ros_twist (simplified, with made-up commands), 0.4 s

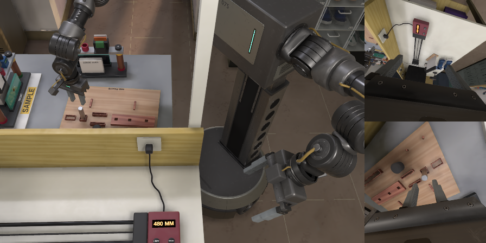R 619 -321 133, 0 0 -100, 51 -86 0, 36. L 500 455 467, 47 -33 -82, 57 82 0, 110. Base. Camera 867 605 1226, -38 -44 -81, -79 61 4

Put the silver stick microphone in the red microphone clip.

right_twist: {linear: {x: 0.005, y: 0.006, z: -0.018}, angular: {x: 0.00, y: -0.01, z: 0.02}}
right_gripper: {position: 0.036}
left_twist: {linear: {x: 0.000, y: 0.000, z: 0.000}, angular: {x: 0.00, y: 0.00, z: 0.00}}
left_gripper: {position: 0.110}
cmd_vel: {linear: {x: 0.000, y: 0.000}, angular: {z: 0.000}}
